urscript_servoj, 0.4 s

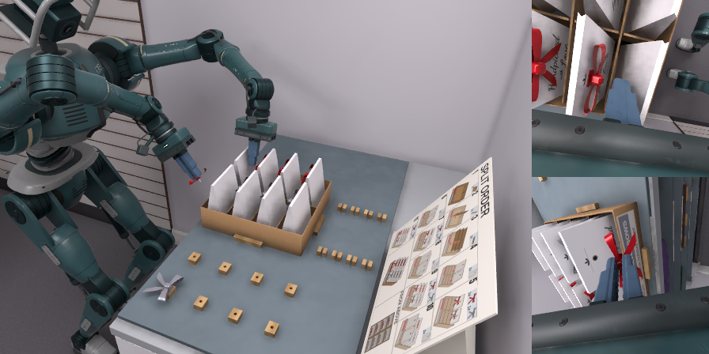R joints 123 9 -122 117 -111 65 24, 459 -15 141, 62 -1 -78, -78 0 -62, 7. L joints 103 28 -111 71 -61 71 -54, 567 127 128, 0 -26 -96, -100 0 0, 0. Torso joints 338. Base. Camera 1002 -841 778, -31 77 -55, 92 38 1
servoj([2.1388, 0.1633, -2.1325, 2.0360, -1.9454, 1.1274, 0.4192]) # right
rq_move(238) # right
servoj([1.8061, 0.4812, -1.9337, 1.2324, -1.0684, 1.2473, -0.9366]) # left
rq_move(255) # left
set_torso([0.338])
set_base([0.000, 0.000, 0.0000])

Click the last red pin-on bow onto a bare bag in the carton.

servoj([1.9477, -0.3091, -2.1769, 1.8139, -2.3984, 1.5662, 0.8176]) # right
rq_move(239) # right
set_base([0.000, 0.000, -0.0002])
